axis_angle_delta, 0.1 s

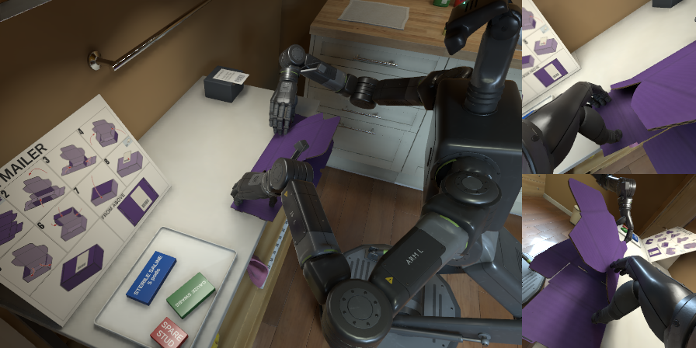R 516 -136 850, -12 25 -96, -4 97 26, 96, tips 16 -9 123, 21 109 123, 4 106 125, -12 106 121, -28 103 103. L 496 193 840, -2 -22 -98, -99 12 0, 62, tips 15 -8 124, 21 -85 125, 5 -85 125, -13 -87 121, -27 -88 109. Base. Camera 290 770 1539, 23 -67 -70, -94 -35 2

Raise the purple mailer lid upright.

right position: -0.2 0.0 -1.2; rotation: -0.89 0.38 0.23 1.4; gripper: 8.5; thumb: 0.1 0.6 0.1; index: 0.1 -1.9 0.5; middle: 0.0 0.0 0.0; little: 0.0 0.2 0.0
left position: -0.1 0.0 -0.6; rotation: 0.00 0.99 -0.11 1.2; gripper: 6.4; thumb: 0.0 -0.1 0.0; index: 0.0 0.0 0.0; middle: 0.0 -0.4 0.1; ring: 0.0 0.0 0.1
base: 0.0 0.0 0.0
